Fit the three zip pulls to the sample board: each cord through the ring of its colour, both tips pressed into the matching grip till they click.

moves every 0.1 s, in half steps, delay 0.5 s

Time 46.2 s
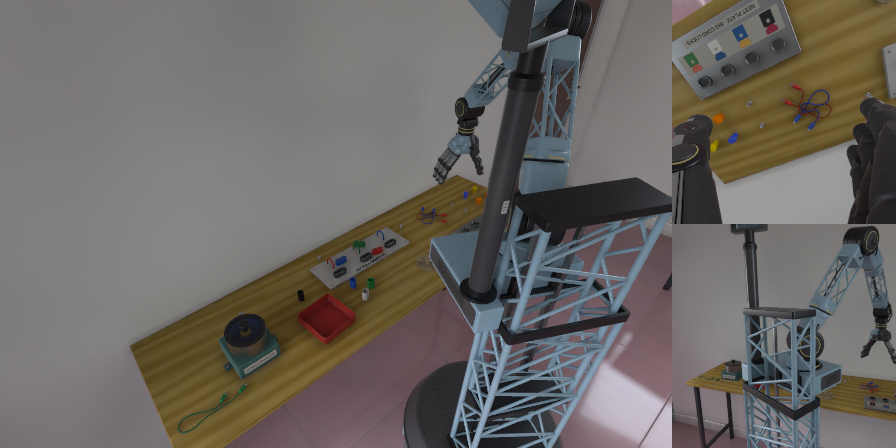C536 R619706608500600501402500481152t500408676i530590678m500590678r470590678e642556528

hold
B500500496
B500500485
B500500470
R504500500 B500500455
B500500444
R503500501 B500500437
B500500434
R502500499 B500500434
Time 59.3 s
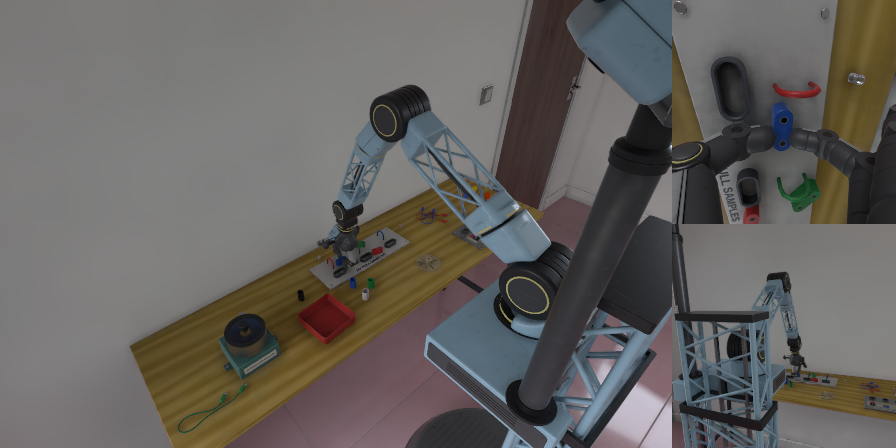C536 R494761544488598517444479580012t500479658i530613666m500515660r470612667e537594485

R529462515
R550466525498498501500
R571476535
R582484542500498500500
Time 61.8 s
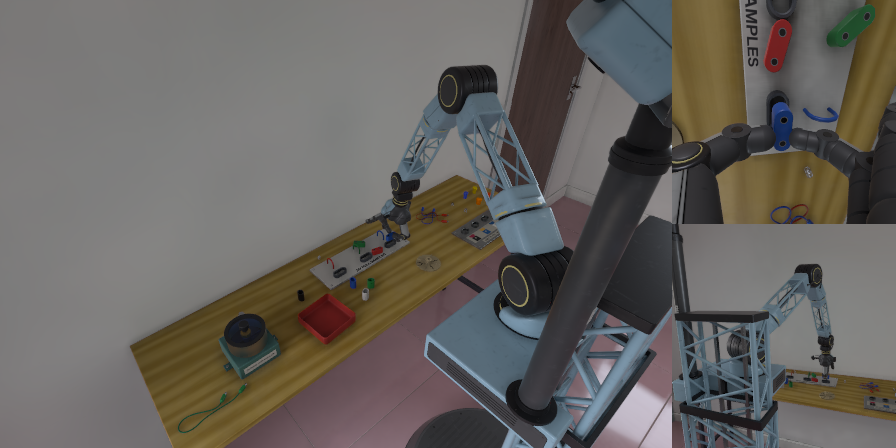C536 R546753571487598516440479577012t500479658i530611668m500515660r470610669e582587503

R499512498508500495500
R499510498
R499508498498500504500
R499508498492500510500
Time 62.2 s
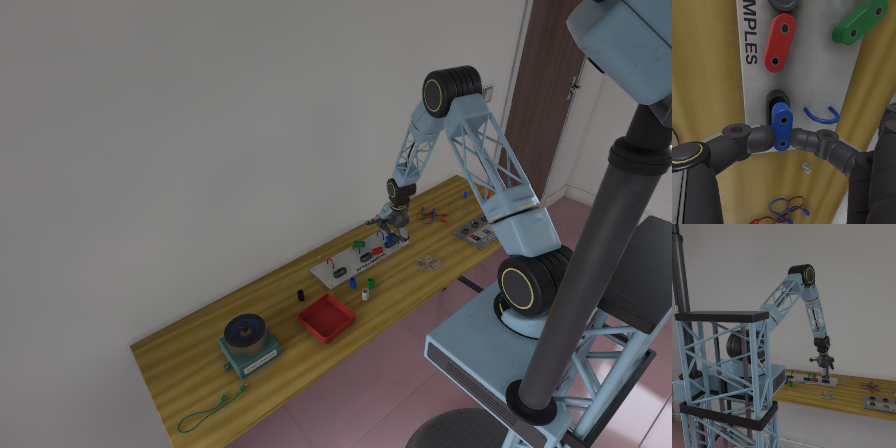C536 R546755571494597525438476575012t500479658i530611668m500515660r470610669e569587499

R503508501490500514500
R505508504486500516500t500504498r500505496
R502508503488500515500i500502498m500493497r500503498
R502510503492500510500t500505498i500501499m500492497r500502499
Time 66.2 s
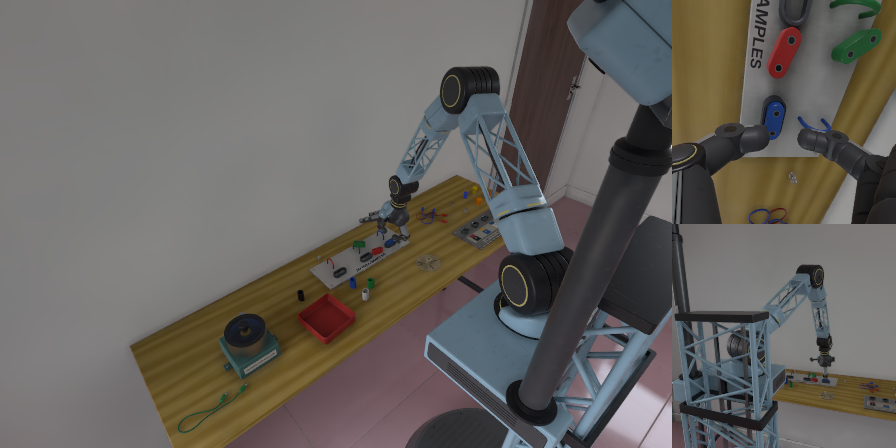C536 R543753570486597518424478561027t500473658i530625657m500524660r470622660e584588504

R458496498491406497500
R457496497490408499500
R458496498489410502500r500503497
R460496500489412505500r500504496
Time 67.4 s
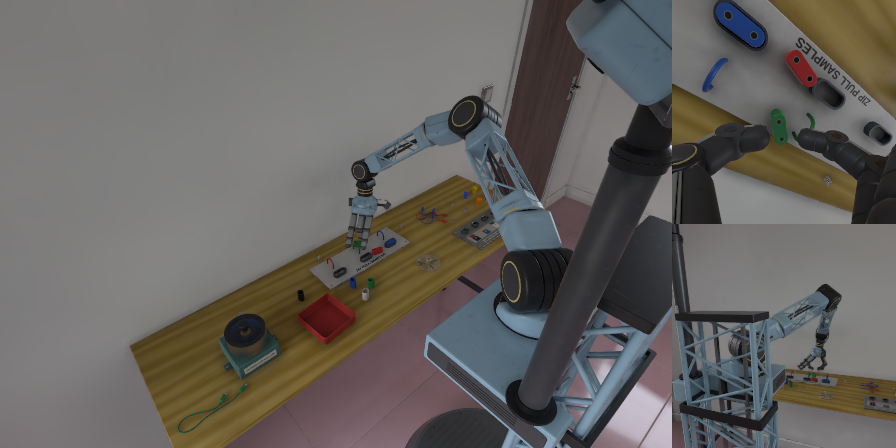C536 R518750569496598481473481406027t500473658i530625657m500524660r470622660e597617522

hold
hold
R500498500
hold
hold
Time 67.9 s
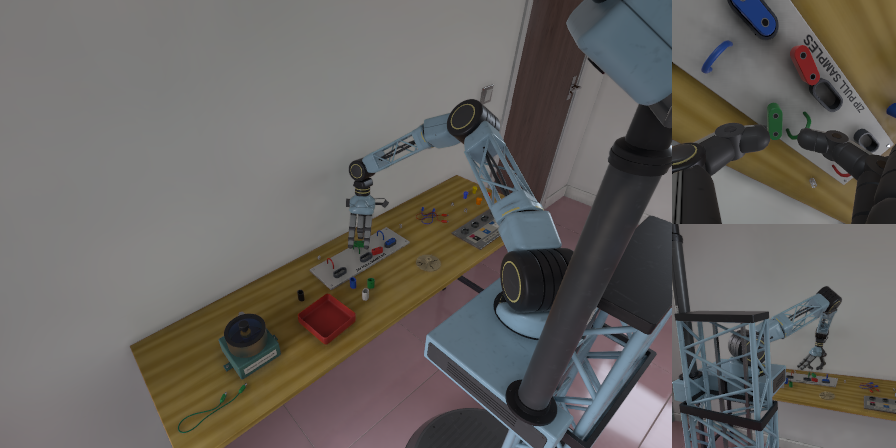C536 R516750568496598480483480404027t500473658i530625657m500524660r470622660e597620523

hold
R500508500
R499518503500498500500
R499530503500496500500
R498538504500496500500
R498536501
R498528501500498500500
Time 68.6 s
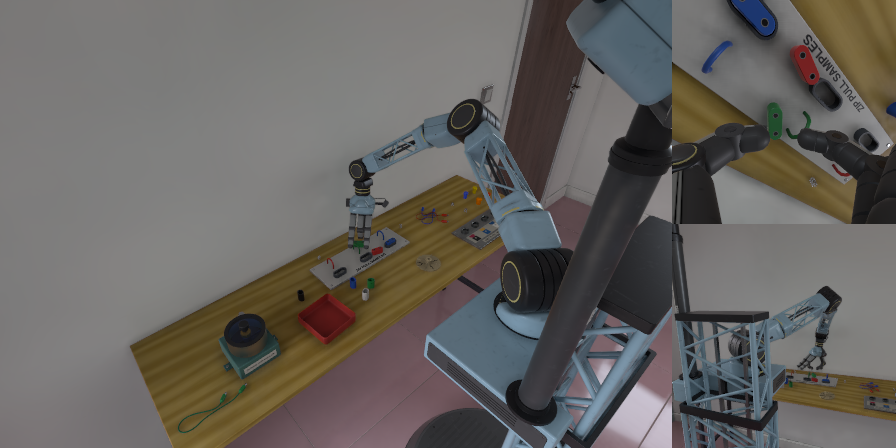C536 R516749568496598480483480404027t500473658i530625657m500524660r470622660e597620523

R500518500
R500514500
hold
R500502500
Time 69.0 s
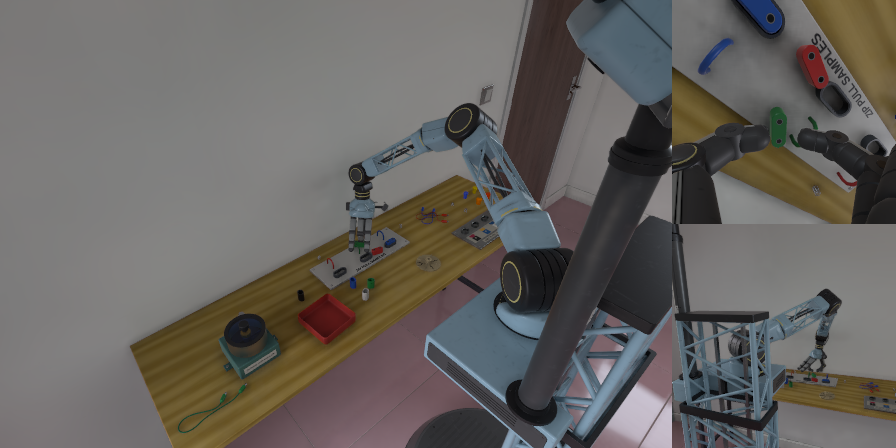C536 R516755569497598480485479403027t500473658i530625657m500524660r470622660e595624525

hold
hold
Rt500504500m500497500r500503497
Rt500505500m500495500
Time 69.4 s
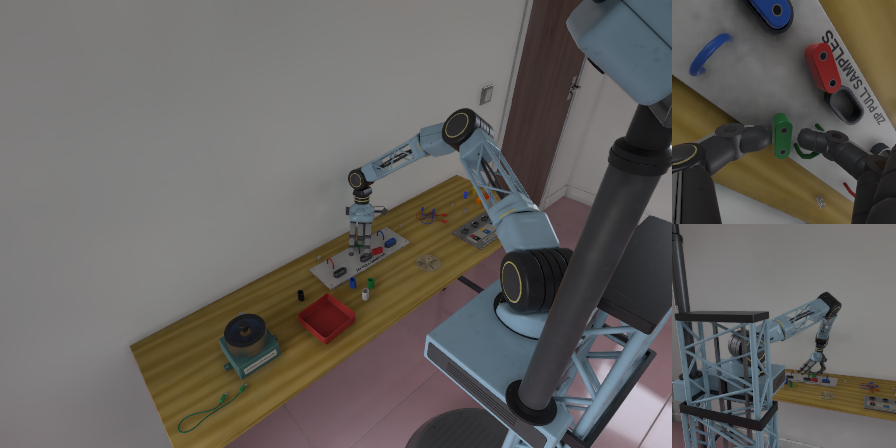C536 R516760569497598479486479403027t500473658i530625657m500524660r470622660e594627526

hold
Rt500504500m500495500
Rt500503500m500495500
Rt500503500m500495500
Rt500504499m500495500
Rt500504499m500495500
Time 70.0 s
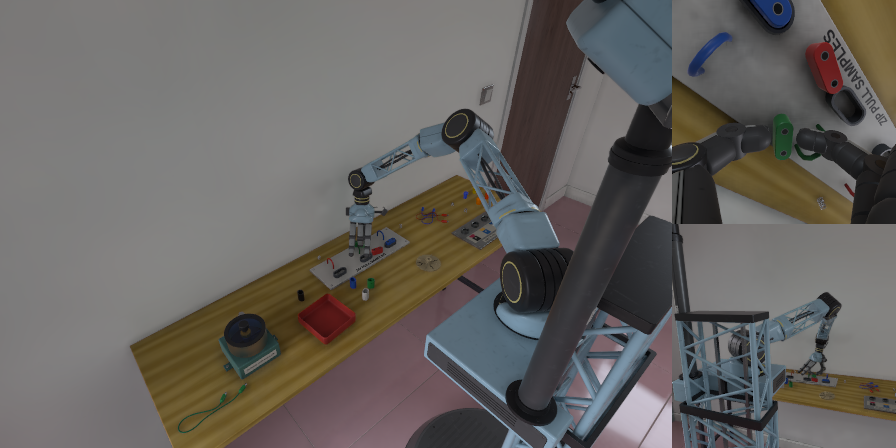C536 R516760569497598480486479403023t500476658i530625657m500522660r470621660e594627526

Rt500500499m500498499
Rt500503498i500497502m500494496r500501499
Rt500505496i500493506m500490493r500497503
Rt500506496i500492506m500490494r500493505
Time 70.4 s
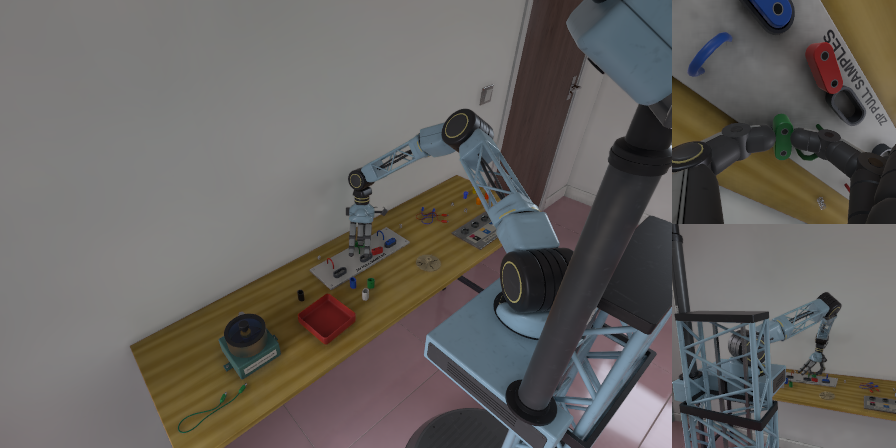C536 R516760569497598480486479403013t500479658i530625657m500516660r470621661e594627526

Rt500507496i500492506m500488494r500492506
Ri500492506r500493505
Ri500492505r500492505
Ri500492505r500493505
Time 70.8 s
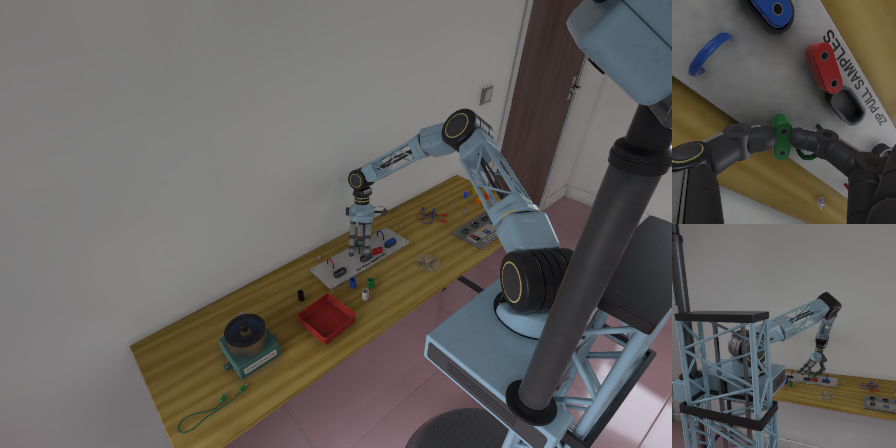C536 R516760569497598480486479403012t500480658i530624658m500515661r470620661e594627526

Ri500492505r500493504
Ri500492505r500494503
R500494500i500492505r500499501
R500486500i500492504r500497501
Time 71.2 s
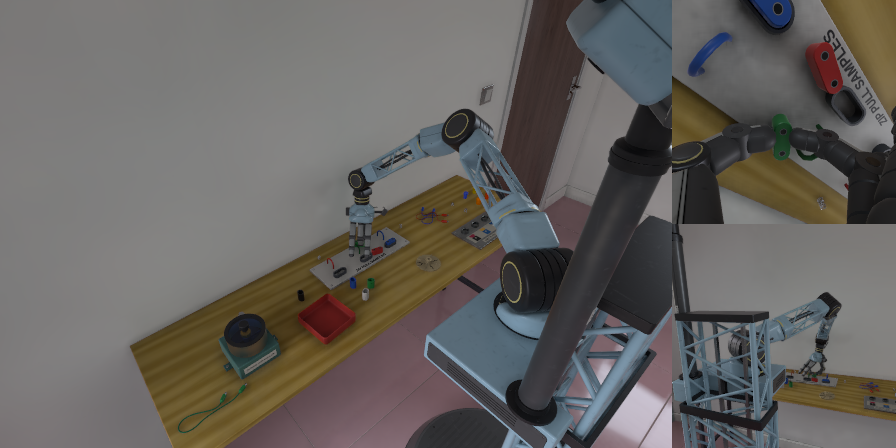C536 R516760569497598480486479403012t500480658i530614665m500515660r470612667e594627526

R500474500500504500500
R501464497502508499500i500496502r500503498
R502464492502526496500i500497501r500508495
R501476483507554493500e497446481
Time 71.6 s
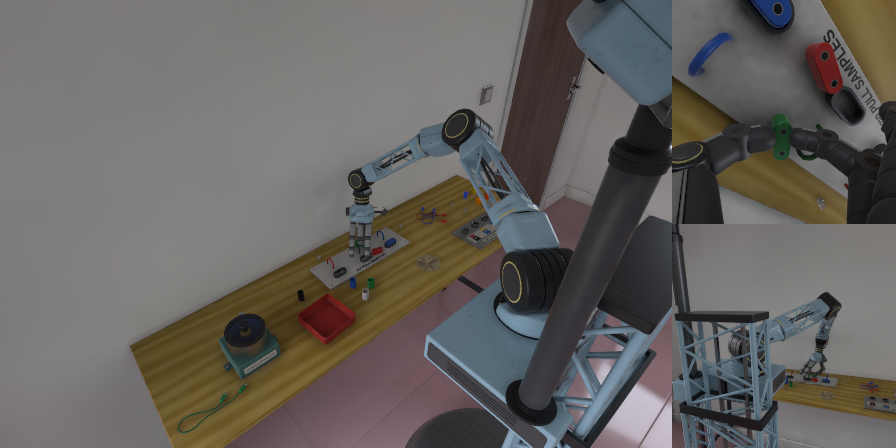C536 R516760569497598480486479403012t500480658i530605671m500515660r470603673e594627526

R500490474508574490500
R500494471509580492500
R501496473507582493500
R503498472508584495500
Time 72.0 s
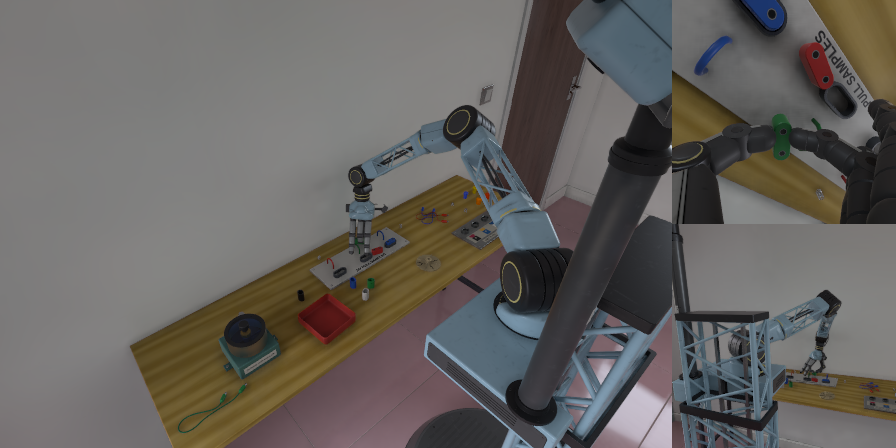C536 R516755569497598480483480404012t500480658i530597675m500515660r470598676e595623524

R501500473508584497500
R500498471507586500500
R502498470506588501500
R504498469507590503500
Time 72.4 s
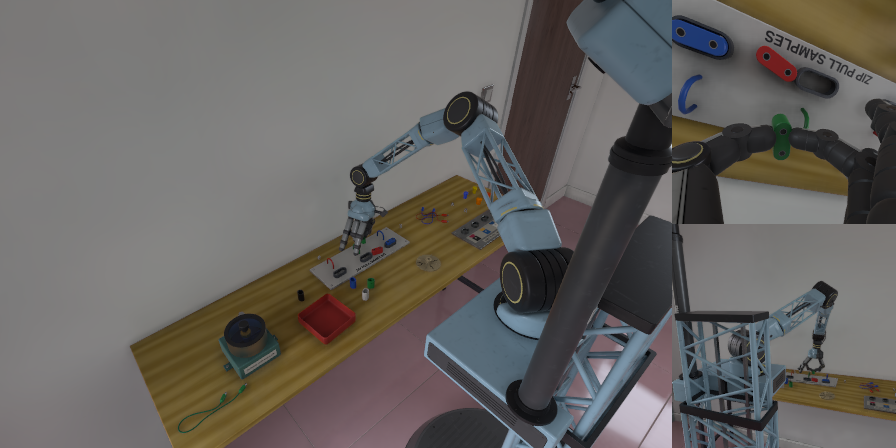C536 R516752564494599488438487422012t500480658i530595676m500515660r470604673e592611519

R504500469506594506500
R504498469505594508500
R504498469505592511500
R501498473505580511500
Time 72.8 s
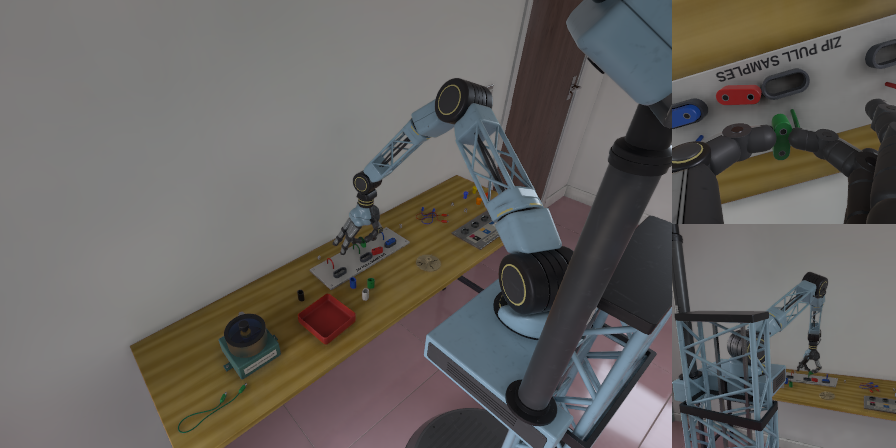C536 R516752559492600498404491474012t500480658i530595676m500515660r470604673e582598511

R501500480504558509500
R502500489502534506500
hold
R499500498500502500500
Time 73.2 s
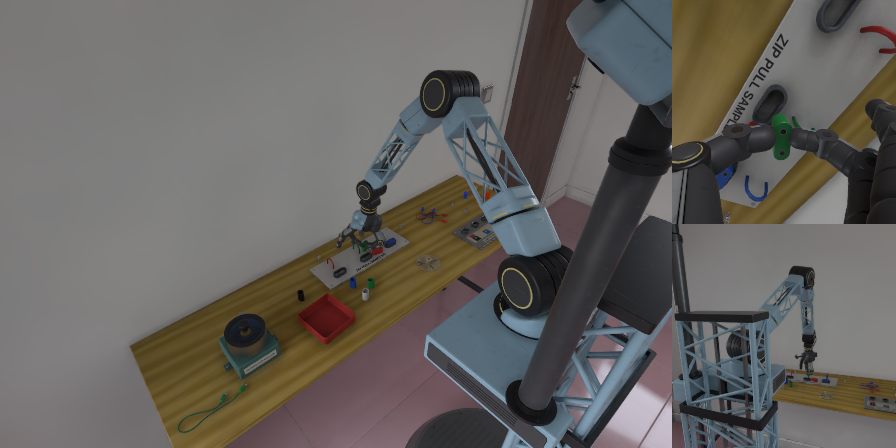C536 R517752552489599509410486541012t500480658i530595676m500515660r470604673e569588499

hold
hold
hold
R502502499498500504500
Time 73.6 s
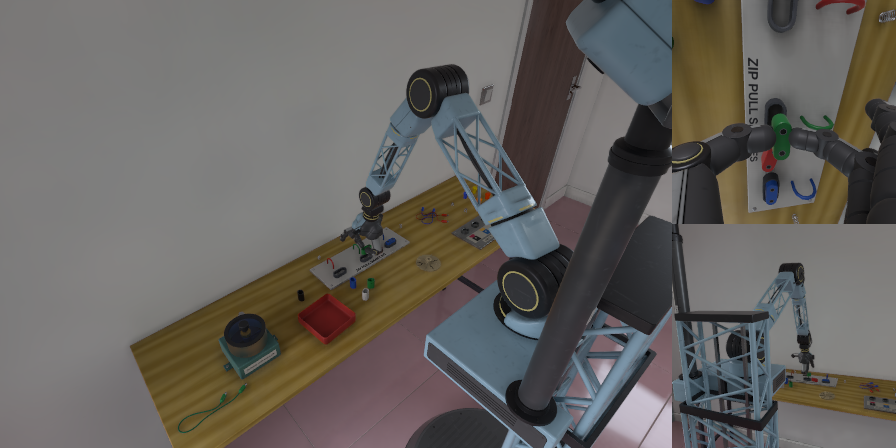C536 R517752548487598516439479576012t500480658i530595676m500515660r470604673e560584492

R501506497495500510500
R503510498495500518500
R502512499493500522500
R502512499493500519500
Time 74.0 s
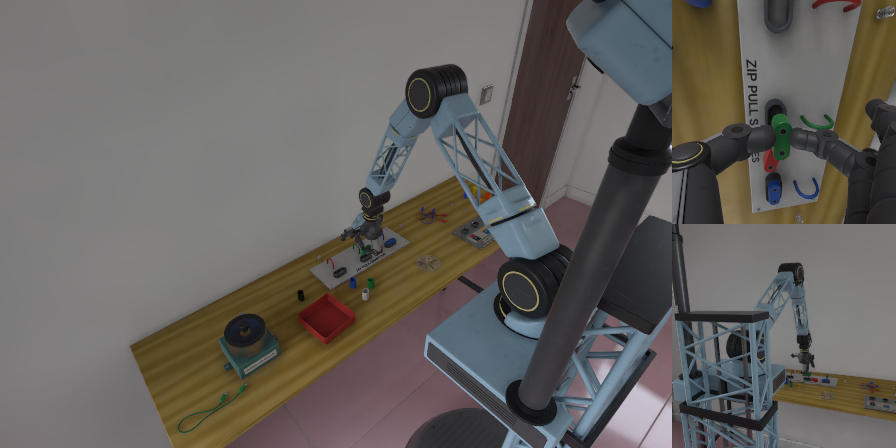C536 R517752548487598517440479577012t500480658i530595676m500515660r470604673e559584491

R501512502495500515500
R500510500
R503508501501500502500
R503506501504502495500
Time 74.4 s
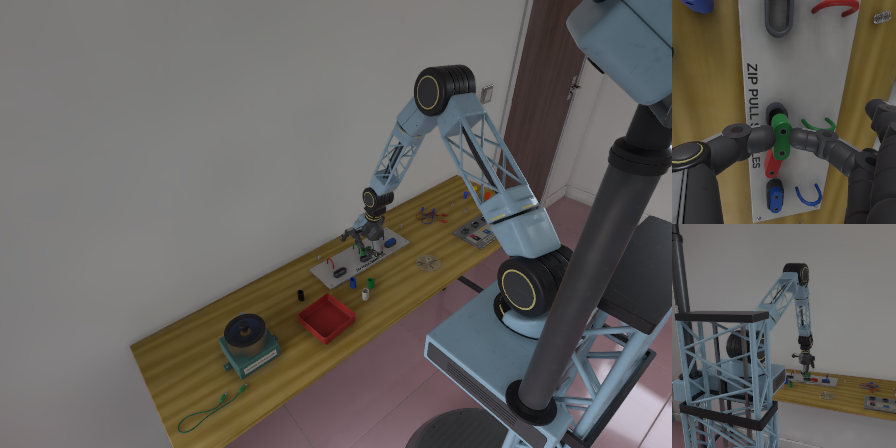C536 R517753548481597514441477578012t500480658i530595676m500515660r470604673e568585496

R500508500508502490500
R495508496512500485500
R495510496511500483500
R496508498510500486500
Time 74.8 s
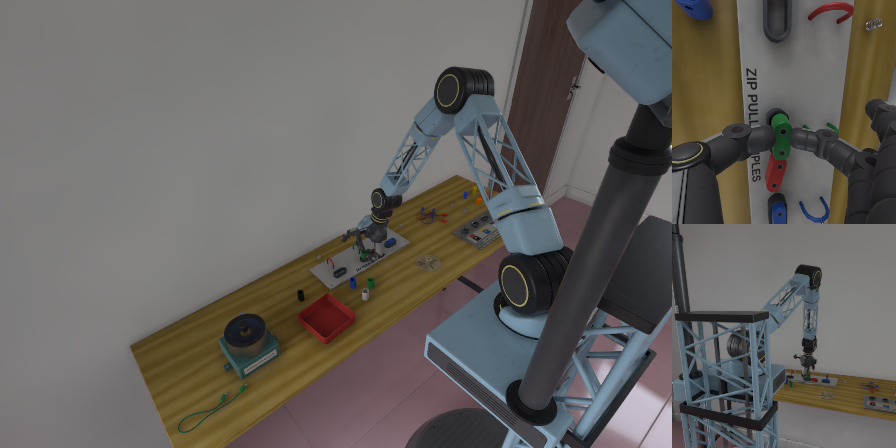C536 R517756548471595511444474578012t500480658i530595676m500515660r470604673e580589504

R497508499506500491500
R499506498504500495500
R500504500
hold
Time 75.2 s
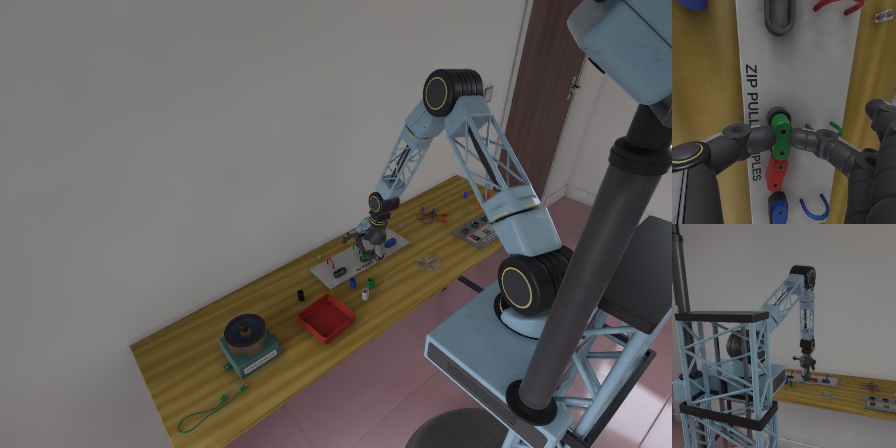C536 R517758548477596516443473577012t500480658i530595676m500515660r470604673e569588500

hold
Rt500506498m500490494r500503498
Rt500502499m500495498r500501499
Rt500499500m500501500r500501500
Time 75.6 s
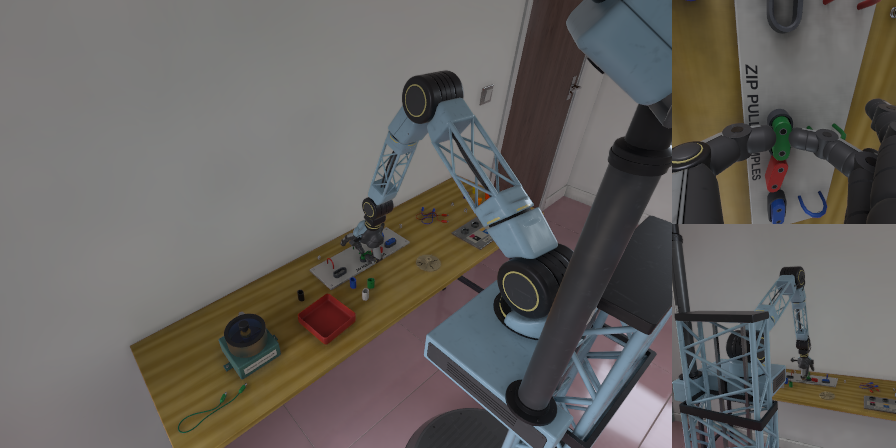C536 R517760548483596520441474576012t500480658i530595676m500515660r470604673e557588494

Rr500501500
Rt500499500
Rt500498500i500504498m500503500r500503498
Rt500495500i500515492m500506500r500509494
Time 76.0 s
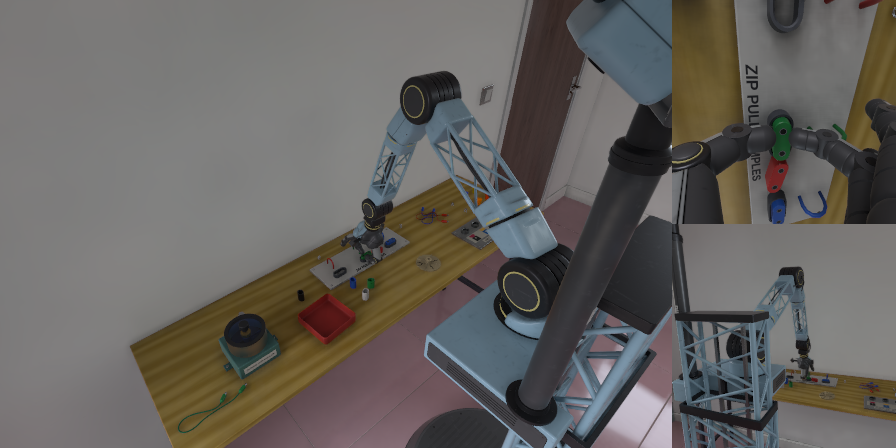C536 R517760548484596521441474576012t500480658i530595676m500515660r470604673e557588494

Rt500494500i500517491m500508500r500511492
Rt500496500i500516490r500516488
Ri500515490
Ri500513490r500510492
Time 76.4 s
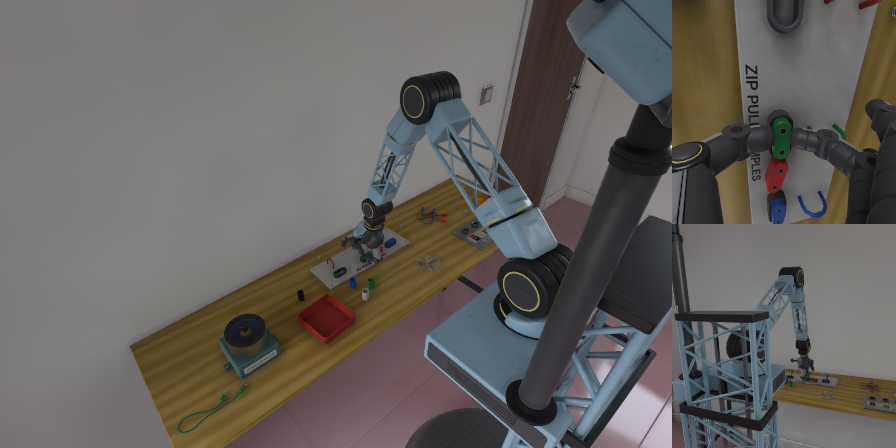C536 R517760548484596521441474576013t500479658i530595676m500516660r470605672e557588494

Rr500505496
Ri500504496r500505496
Ri500505496r500505496
Ri500505496r500504496
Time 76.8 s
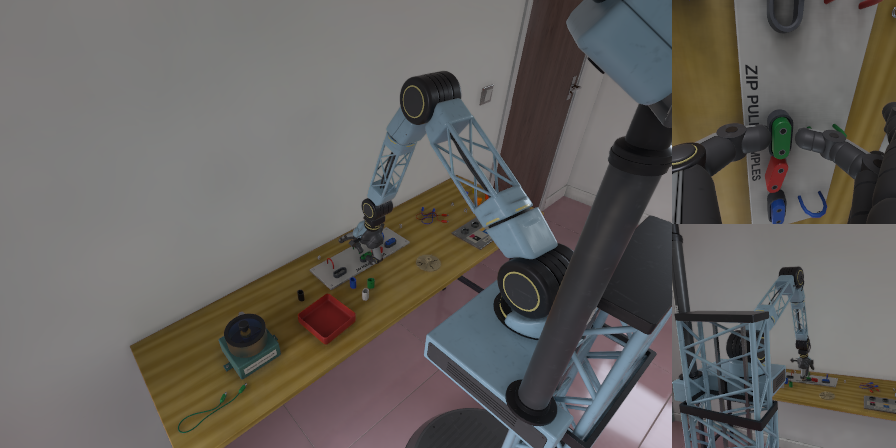C536 R517760548484596521441474576025t500474658i530611668m500522660r470612668e557588494

R500494500i500505496
R500484500i500501499
R508470505497506499500
R517460511496514498500
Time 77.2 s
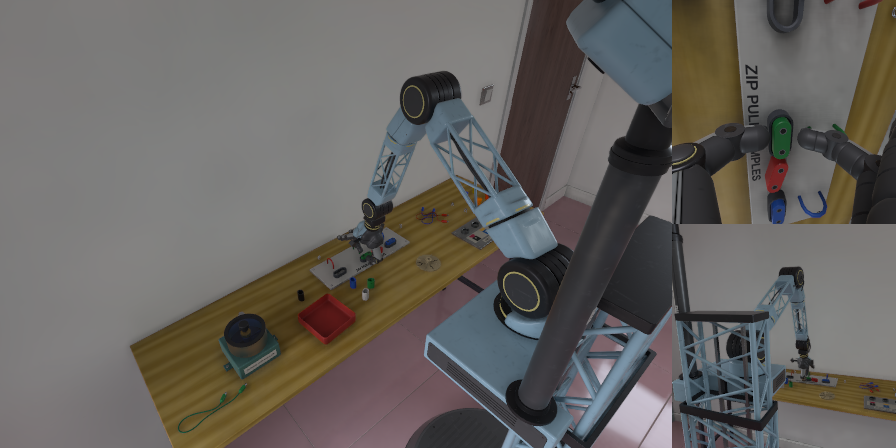C536 R517760548484596521441474576027t500474658i530620661m500524661r470620661e557588494

R531462523492526495500
R541470530488538493500
R542480532488536493500
R530488524491526494500
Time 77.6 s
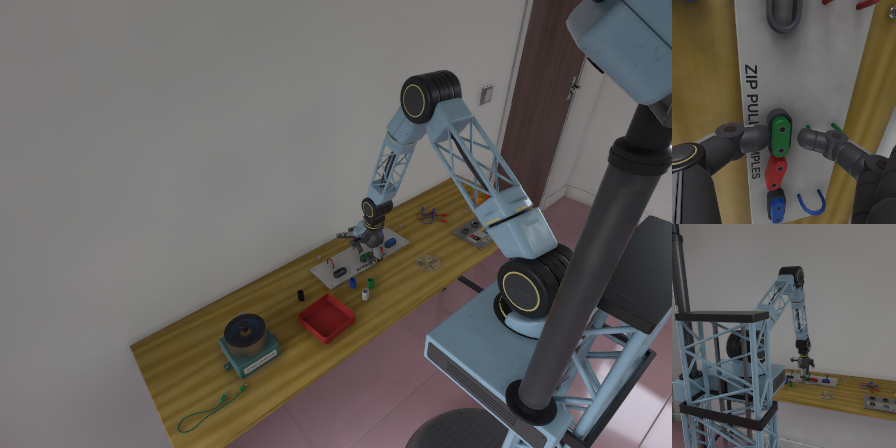C536 R517758548484596521441474576027t500474658i530624657m500524661r470624657e557587493

R515494512495514496500
R505498504
hold
hold
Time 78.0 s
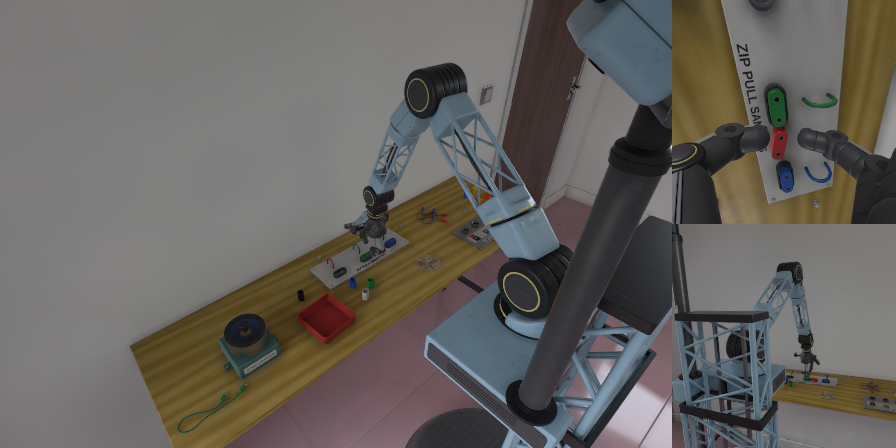C536 R523751552490598518455480587027t500474658i530625657m500524661r470624657e558583490

R500510500
R500520500500496500500
R501532502500494500500
R501538502500494500500
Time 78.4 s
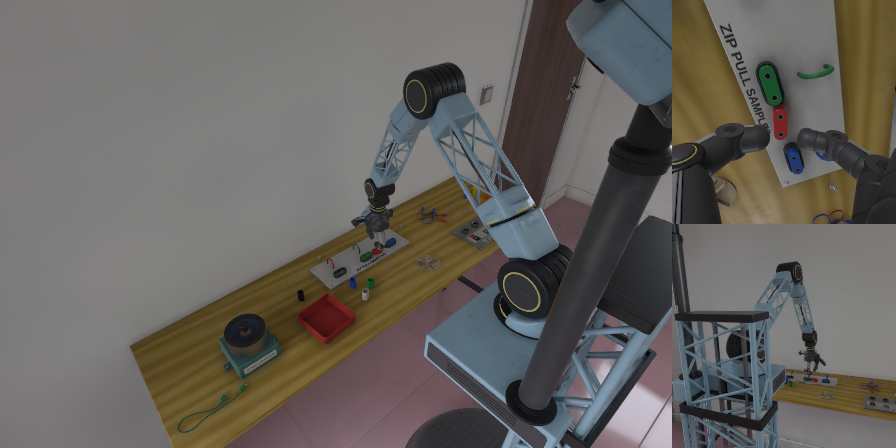C536 R527749555495599514466485593027t500474658i530625657m500524661r470624657e558583490

R501538502500494500500
R501530502
R501520502
R502514499
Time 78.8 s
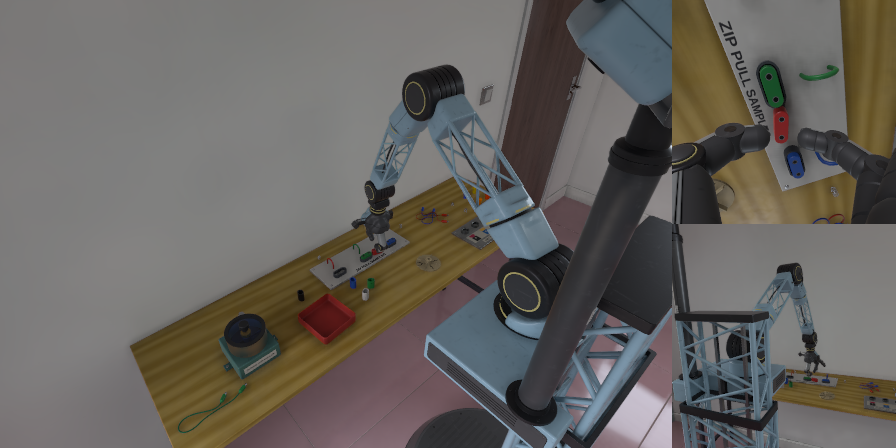C536 R527752555495599514464485592027t500474658i530625657m500524661r470624657e557584491

hold
hold
hold
R500500500t500504500m500496500
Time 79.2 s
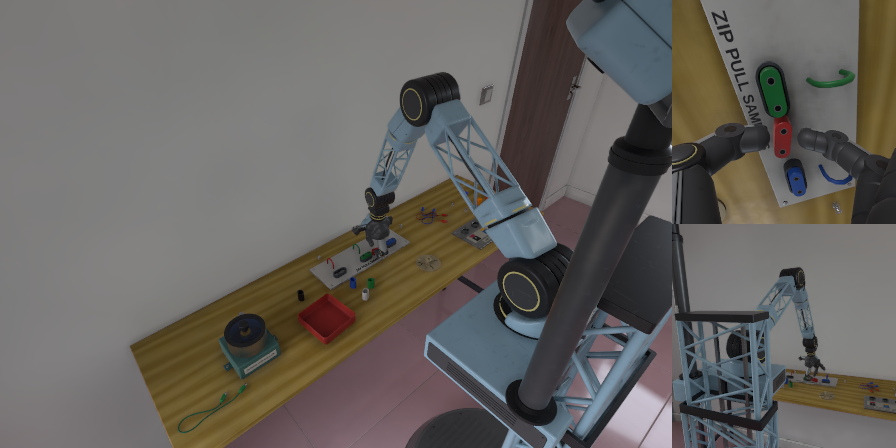C536 R527759555494599514461485591027t500474658i530625657m500524661r470624657e557590495

Rt500505500m500494500
Rt500505500
Rt500504500m500494500
Rt500503500m500494500
Rt500503500m500494500
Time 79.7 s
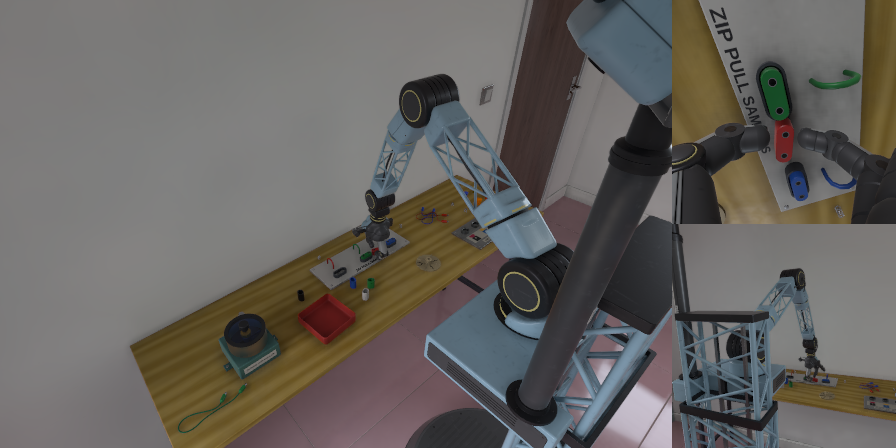C536 R528761555494599514462485591027t500474658i530625657m500524661r470624657e556591496

Rt500504499m500499499
Rt500501498i500499501m500496497r500499501
Rt500502497i500496503m500495496r500495505
Rt500502498i500495504m500493497r500493506
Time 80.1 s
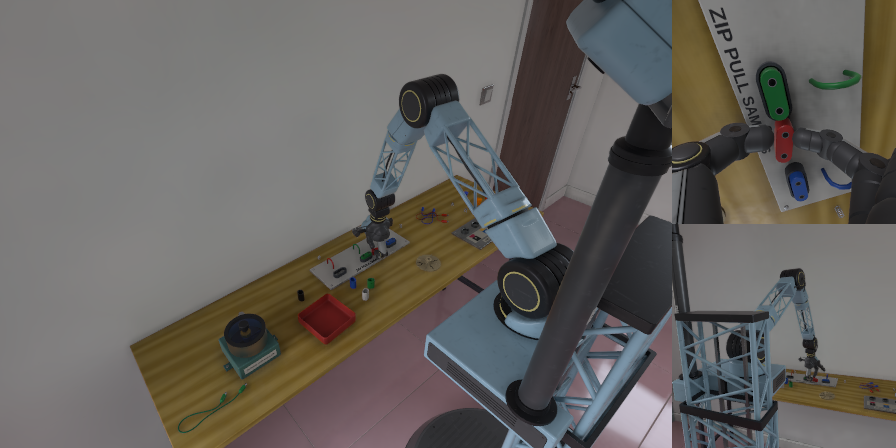C536 R527761555494599514462485591016t500478658i530625657m500518661r470624657e556591496

Ri500495505r500493506
Rt500504499i500492506
Rt500504498i500492506m500493497r500494504
Rt500505498i500492506m500492497r500494504
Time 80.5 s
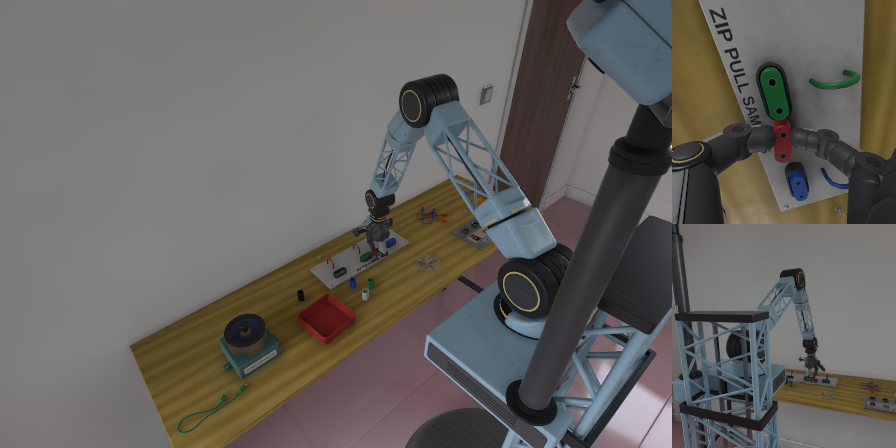C536 R527761555494599514462485591012t500480658i530625657m500516661r470624657e556591496

Ri500492505m500491496r500493505
Rt500506497i500492505m500490495r500492505
R500496500t500507497i500493504r500492505
R500488500i500492504m500489494r500493504
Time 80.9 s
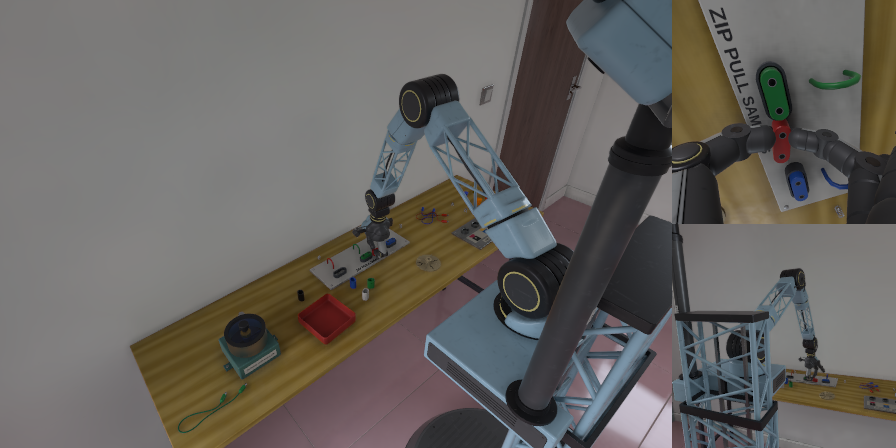C536 R527761555494599514462485591012t500479658i530618662m500515660r470617663e556591496

R497476499t500508496i500492504r500492504
R496464498i500492504m500488494r500493504
R484462486500498500500i500494503r500493503
R465464472500496500500
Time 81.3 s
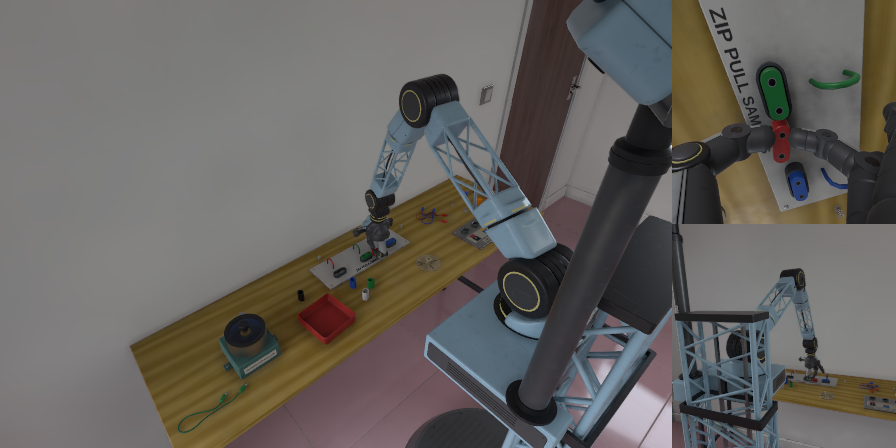C536 R527761555494599514462485591012t500479658i530608669m500514660r470610668e556591496

R445474459500492500500r500496502
R431482449500486500500
R425492444500482500500
R425498444500480500500
